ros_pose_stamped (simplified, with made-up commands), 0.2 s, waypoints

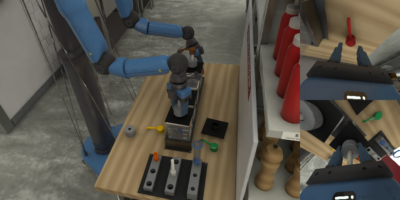R 494 -265 182, 0 0 -100, 79 -61 0, 48. L 522 258 55, 34 3 -94, -8 100 0, 46. Base. Camera 656 -1042 920, -26 71 -65, 96 26 -10
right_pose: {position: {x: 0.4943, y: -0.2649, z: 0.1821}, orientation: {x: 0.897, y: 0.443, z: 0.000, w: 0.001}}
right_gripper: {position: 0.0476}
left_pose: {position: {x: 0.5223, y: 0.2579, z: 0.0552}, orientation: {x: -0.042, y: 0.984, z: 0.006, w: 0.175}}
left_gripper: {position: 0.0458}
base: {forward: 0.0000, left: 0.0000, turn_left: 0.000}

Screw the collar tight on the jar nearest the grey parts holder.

right_pose: {position: {x: 0.4938, y: -0.2650, z: 0.1807}, orientation: {x: 0.884, y: 0.467, z: 0.000, w: 0.001}}
right_gripper: {position: 0.0606}
left_pose: {position: {x: 0.5232, y: 0.2579, z: 0.0555}, orientation: {x: -0.042, y: 0.984, z: 0.006, w: 0.175}}
base: {forward: 0.0003, left: 0.0000, turn_left: 0.000}
